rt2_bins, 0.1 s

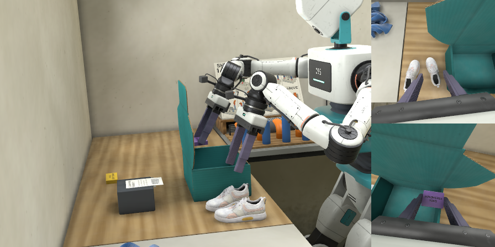R 559 -73 151, 48 2 -88, 5 -100 0, 68. L 497 226 133, 37 -1 -93, 14 -99 6, 66. Base. Camera 774 1655 568, -9 -97 -20, -99 11 -7

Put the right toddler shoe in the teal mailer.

0 132 146 128 130 128 125 137 129 126 123 130 134 134 124 128 128 128
